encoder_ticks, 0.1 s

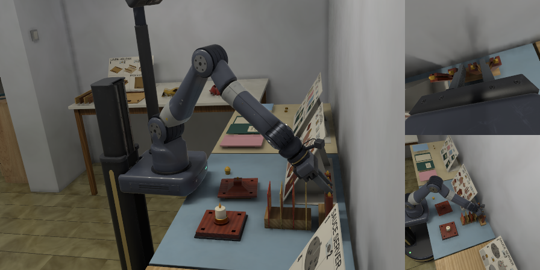R joints 23 48 78 -134 -24 -64, 669 -190 153, 64 4 -77, 6 -100 0, 35. Torso joints 528. Base. Camera 695 -1394 777, -31 89 -34, 95 30 -10
2312,2598,2932,519,1777,1320,35,528,0,0,2048

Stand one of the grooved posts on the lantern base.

2311,2616,2935,556,1792,1280,35,528,0,0,2048
